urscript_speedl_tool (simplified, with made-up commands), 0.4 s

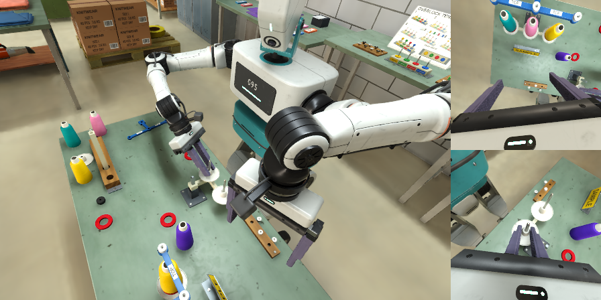R -19 659 565, 52 81 -29, -46 -2 -89, 23. L 98 451 221, 0 100 0, -79 0 61, 128. Base. Camera 1499, 4 70 71, 100 -6 0

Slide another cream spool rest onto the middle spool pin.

right: speedl(in_tool([-0.016, -0.001, 0.023, 0.00, 0.01, 0.00]), a=5)
right: rq_move(178)
left: speedl(in_tool([0.000, 0.000, 0.000, 0.00, 0.00, 0.00]), a=5)
left: rq_move(0)
set_base([0.000, 0.000, 0.000])
